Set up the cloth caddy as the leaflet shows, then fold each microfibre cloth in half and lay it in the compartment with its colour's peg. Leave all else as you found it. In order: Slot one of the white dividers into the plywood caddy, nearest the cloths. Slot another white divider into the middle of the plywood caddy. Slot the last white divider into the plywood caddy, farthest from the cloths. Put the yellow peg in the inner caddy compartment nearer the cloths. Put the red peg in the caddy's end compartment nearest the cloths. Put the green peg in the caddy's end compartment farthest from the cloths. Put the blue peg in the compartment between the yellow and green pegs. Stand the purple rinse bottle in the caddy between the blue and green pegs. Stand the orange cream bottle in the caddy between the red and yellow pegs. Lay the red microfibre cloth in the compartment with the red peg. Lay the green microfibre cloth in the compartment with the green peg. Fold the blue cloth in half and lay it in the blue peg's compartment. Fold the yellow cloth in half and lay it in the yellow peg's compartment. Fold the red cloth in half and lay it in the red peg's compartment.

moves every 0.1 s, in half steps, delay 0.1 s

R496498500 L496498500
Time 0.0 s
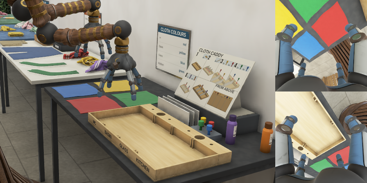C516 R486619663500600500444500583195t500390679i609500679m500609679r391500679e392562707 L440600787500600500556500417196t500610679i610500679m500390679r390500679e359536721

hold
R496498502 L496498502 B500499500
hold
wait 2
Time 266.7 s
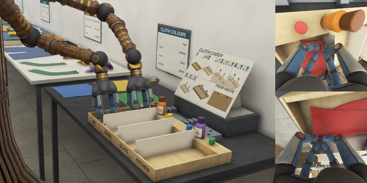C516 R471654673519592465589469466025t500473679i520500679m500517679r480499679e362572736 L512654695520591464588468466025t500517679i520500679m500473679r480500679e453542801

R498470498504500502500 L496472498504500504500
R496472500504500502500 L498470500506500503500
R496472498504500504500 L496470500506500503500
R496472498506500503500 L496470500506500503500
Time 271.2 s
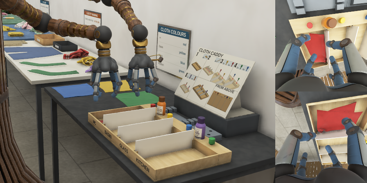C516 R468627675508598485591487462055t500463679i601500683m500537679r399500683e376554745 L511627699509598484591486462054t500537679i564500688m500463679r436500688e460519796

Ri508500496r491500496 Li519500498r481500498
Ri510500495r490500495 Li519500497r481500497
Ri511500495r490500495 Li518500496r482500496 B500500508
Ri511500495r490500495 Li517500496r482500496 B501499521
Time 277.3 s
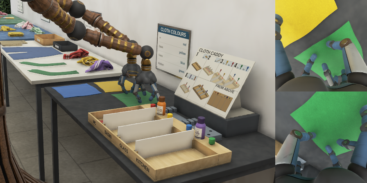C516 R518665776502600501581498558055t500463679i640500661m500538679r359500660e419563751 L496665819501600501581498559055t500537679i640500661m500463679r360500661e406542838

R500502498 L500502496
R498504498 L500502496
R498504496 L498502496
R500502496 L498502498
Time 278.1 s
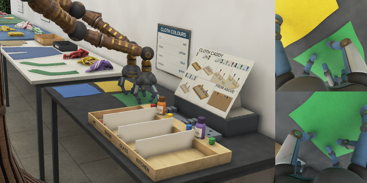C516 R518666776501600501581499558056t500462679i640500661m500538679r359500660e420563750 L496667819502600501581498559054t500537679i640500661m500463679r360500661e406543837

hold
Lm500498500
R500502498 L498500498m500499500
R500504498 L498502498
hold
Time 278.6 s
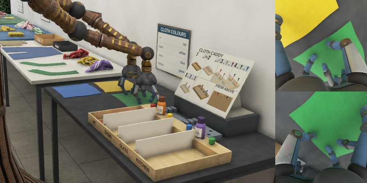C516 R518667776501600501581499558055t500463679i640500661m500538679r359500660e421563750 L496667819502600501581498559055t500537679i640500661m500463678r360500661e406543837

R500506496 L498504498
hold
Lm499499502
R500506498m500499500
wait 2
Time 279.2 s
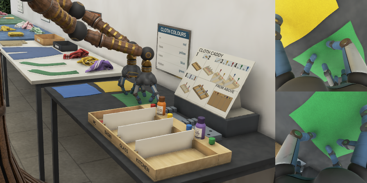C516 R518667776500600501581499558055t500463679i640500661m500538679r359500660e421563750 L496667819502600501581498559054t500537679i640500661m500463679r360500661e406543836

Lm499497502
Rm501499499
Lm499496502
Lm499495502
Rt500508502m500501500
Lm500494501
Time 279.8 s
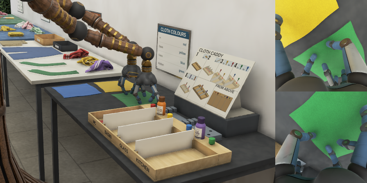C516 R518667776500600500581500558054t500463678i640500661m501536678r359500660e421563750 L496667819501600500581499559054t500537679i640500661m500463679r360500661e407544836

Rm499501501 Lm500493501
Rt500508501
Rt500508501
Rt500508501 Lm500493502
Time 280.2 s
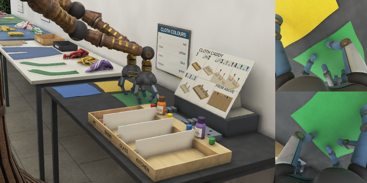C516 R518666775499600500581501558052t500466683i640500661m500538679r359500660e422563750 L496667819502600501581498559055t500537679i640500661m500462678r360500661e407544836

Rt500508501
Rt500508500 Lm501494503
Rt500509500 Lm501495503
Rt500510500 Lm501497503
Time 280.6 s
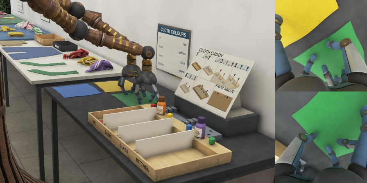C516 R517665775499600499581502558050t500467686i640500661m500537679r359500660e422563750 L496667819502600501581498559055t500537679i640500661m500462678r360500661e407544836

Rt500512498
Rt500518495
Rt500526489 L500506498
Rt500526489 Lm501507501
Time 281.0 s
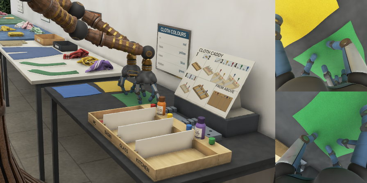C516 R517665775498600499581502558048t500470687i640500661m500537679r359500660e423563750 L496667819501600500581499559054t500537679i640500661m500464679r360500661e407544836

Rt500525488
Rt500513492
Rt500499500
Rt500494503
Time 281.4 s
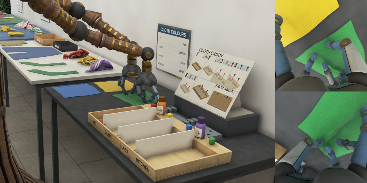C516 R518667776501600501581499558016t500499674i640500661m500534677r359500660e422564750 L496666819500600500581500559052t500537679i640500661m501466681r360500661e407544836

Rt500492505
Lm500505499
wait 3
L500502500502500498500
L500504500
L502504500504500496500m500504500
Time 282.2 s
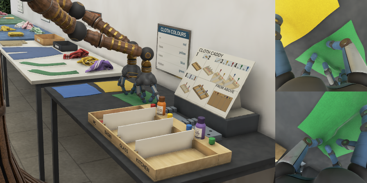C516 R518667776501600501581498558021t500494677i640500661m500534678r359500660e421564750 L496666819500600499581500559050t500537679i640500661m500467680r360500661e407544836

L500502500
L500502500
hold
hold
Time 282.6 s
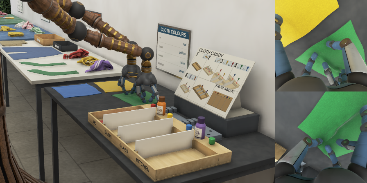C516 R518667776501600501581498558021t500494677i640500661m500534678r359500660e421564750 L496666819501600500581499559049t500537679i640500661m501468681r360500661e406543837

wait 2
R500498498500500500500 L500498498500500500500
hold
R498500496
Lm500502500
hold
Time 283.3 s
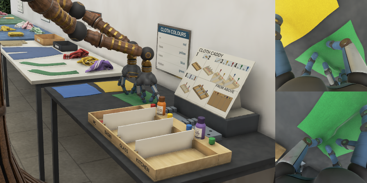C516 R518667776501600501581498558024t500493678i640500661m500536679r359500660e420564750 L496666819501600500581500559047t500537679i640500661m501471681r360500661e406543837

L498498498
hold
R498500496 L498500498
hold
Lm500501500
L500502498
hold
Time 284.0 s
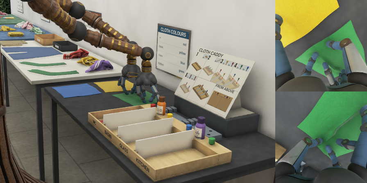C516 R518667776502600501581498558024t500493677i640500661m500537679r359500660e420564750 L496666819501600500581499559046t500537679i640500661m500472681r360500661e406543837

Lm500503500
Lm501504500
Lm501505500
hold
L500502498m500505500
Lm500505499
Lm500507497
Lm499508500
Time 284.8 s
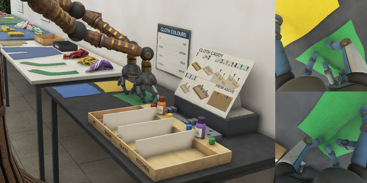C516 R518667776502600501581498558025t500493678i640500661m500537679r359500660e420564750 L496666818500600500581500559044t500537679i640500661m501474682r360500661e406543837

hold
hold
hold
hold
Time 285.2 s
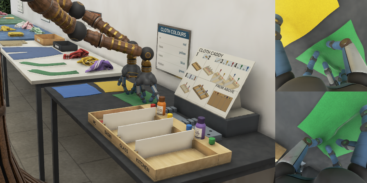C516 R518667776502600501581498558025t500493678i640500661m500537679r359500660e420564750 L496666818500600500581500559039t500537679i640500661m501479683r360500661e406543837

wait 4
L500500498
hold
hold
Lm499502499
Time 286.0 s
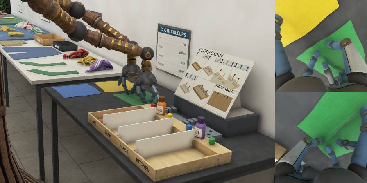C516 R518667776501600501581498558025t500493678i640500661m500537679r359500660e420564750 L496666818500600500581500559037t500537679i640500661m500480682r360500661e406543837

Lm499503499
Lm499504499
Lm499505499
Lm499506496
Lm499498499
Lm500494500
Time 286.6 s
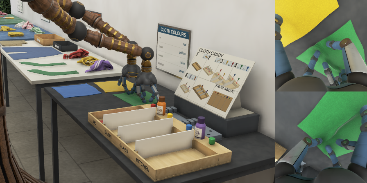C516 R518667776501600501581498558025t500493678i640500661m500537679r359500660e420564750 L496666819501600500581499559034t500537679i640500661m500484682r360500661e406543837

Lm501497499
hold
hold
hold
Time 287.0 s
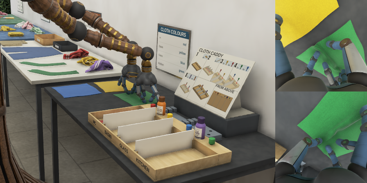C516 R518667776501600501581498558025t500493678i640500661m500537679r359500660e420564750 L496666819501600500581499559036t500537679i640500661m500481680r360500661e406543837

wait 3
Lm500507499
hold
Lm500507499
Lm500504500
hold
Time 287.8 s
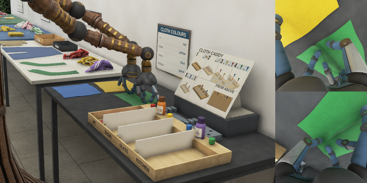C516 R518667776501600501581498558025t500493678i640500661m500537679r359500660e420564750 L496666819501600500581499559029t500537679i640500661m500488678r360500661e406543837

hold
hold
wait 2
R500500496498500502500 L498498498500500502500
R500500496496500504500 L500498498498500502500
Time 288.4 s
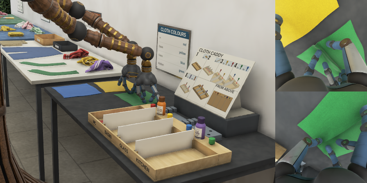C516 R518667776501600501581498558025t500493678i640500661m500537679r359500660e420564750 L496666819501600500581499559027t500537679i640500661m500490679r360500661e406543837

L500498498
hold
hold
Lt500493499
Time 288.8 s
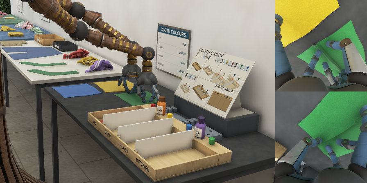C516 R518667776500600500581500558026t500492678i640500661m500537679r359500660e422563750 L496666819500600499581501559027t500537679i640500661m500490679r360500661e406544837

hold
Lt500494500
hold
hold
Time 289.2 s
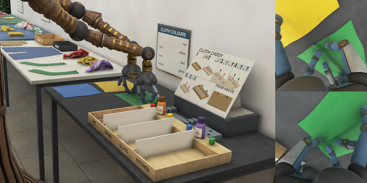C516 R518667776500600500581500558026t500492678i640500661m500537679r359500660e422563750 L496666819500600499581500559021t500530679i640500661m500490679r360500661e406544837

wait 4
Rm500494501
hold
hold
R496504496m499494500
Rm498494500
hold
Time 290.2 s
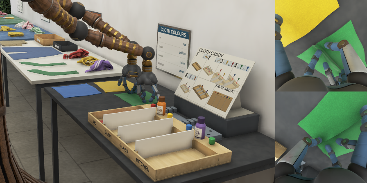C516 R519666776500600500581500558025t500491679i640500661m500535681r359500660e422563750 L496666819500600499581500559020t500530679i640500661m500490679r360500661e406544836

Rm498493500
Rm499491498
Rm499489497
Rm500487495
Rm500487495
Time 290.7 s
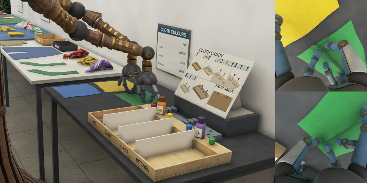C516 R519666776501600500581499559020t500491679i640500661m500530681r359500660e422563750 L496666819500600499581500559020t500530679i640500661m500490679r360500661e406544836

Rm501489495
Rm501498499
Rm500504501
Rm500506502
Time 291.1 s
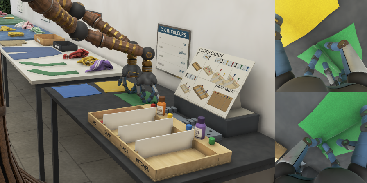C516 R518667776500600500581501558009t500493678i640500661m500521677r359500660e422563750 L496666819500600499581500559020t500530679i640500661m500490679r360500661e406544836

Rm500505502
hold
Rm500503501
L500498498500500502500
L500500498
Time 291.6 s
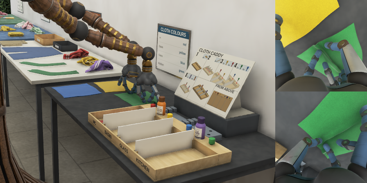C516 R518667776499600499581501558012t500493678i640500661m500525678r359500660e422563750 L496666819500600499581500559020t500530679i640500661m500490679r360500661e406544836

L498502496498500502500
L498500496
hold
hold
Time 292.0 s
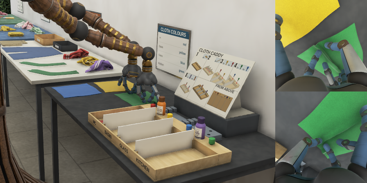C516 R518667776499600500581501558013t500493678i640500661m500525678r359500660e422563750 L496666819498600498581502559020t500530679i640500661m500490679r360500661e407544835

hold
Lt500492500
Lt500490500
hold
Lt500494499
hold
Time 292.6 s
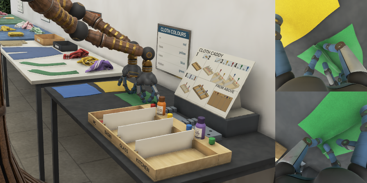C516 R518667776499600499581501558013t500493678i640500661m500525678r359500660e422563750 L496666819498600498581502559012t500522680i640500661m500490679r360500661e407544835

Lt500498499
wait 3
Rm500494500
hold
hold
Rm500494500
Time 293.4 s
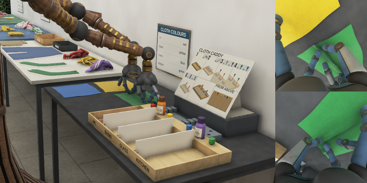C516 R518667776500600500581501558012t500492678i640500661m500524679r359500660e422563750 L496667819498600498581502559010t500520679i640500661m500490679r360500661e407544835

Rm500495500
hold
Rm499495500
Rm498494499
hold
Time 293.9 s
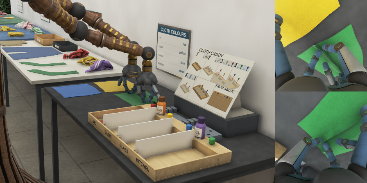C516 R519667776500600500581500558009t500491679i640500661m501520680r359500660e422563750 L496667819498600498581502559010t500520679i640500661m500490679r360500661e407544835

Rm497493498
Rm498493497
hold
Rm499497497
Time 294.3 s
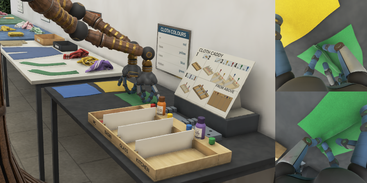C516 R519667776500600500581500558005t500491679i640500661m499516679r359500660e422563750 L496667819498600498581502559010t500520679i640500661m500490679r360500661e407544835

Rm500500499 Lt500489499
Rm501502500
Lt500489499
Lt500495499
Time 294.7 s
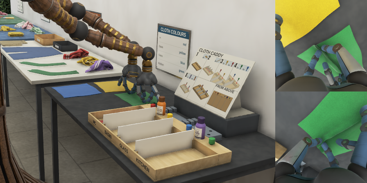C516 R518667776500600500581501558004t500492678i640500661m499516678r359500660e422563750 L496666819498600498581502559005t500515679i640500661m500490679r360500661e407544835

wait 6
Rm501494499
hold
hold
Rm502494499
hold
hold
Rm503494499
hold
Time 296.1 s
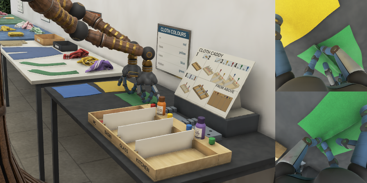C516 R519667776500600500581500558003t500491679i640500661m500513680r359500660e422563750 L496666819498600498581502559001t500510679i640500661m500489679r360500661e407544835

Rm503493498
Rm502490496
Rm501488493
hold
